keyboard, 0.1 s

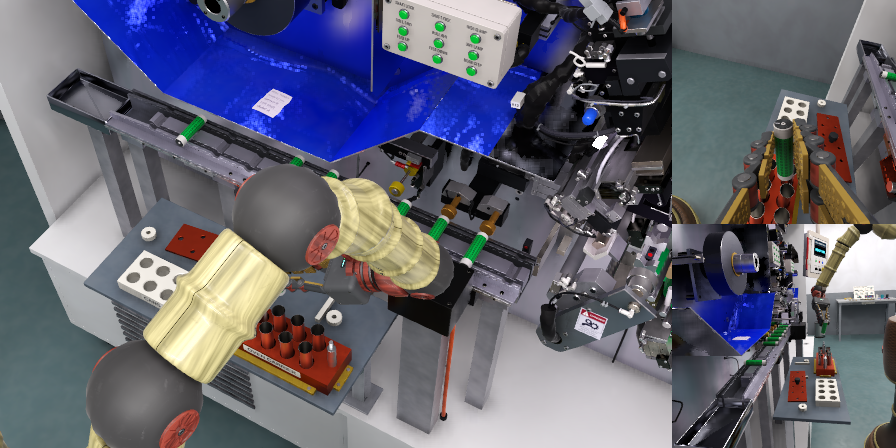R -118 1186 864, -80 49 34, 29 -17 94, 19. Base. Camera 1428, -2 78 63, 100 2 0

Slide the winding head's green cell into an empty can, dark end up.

> a16 f18 w4 k1 e3 j4 x19
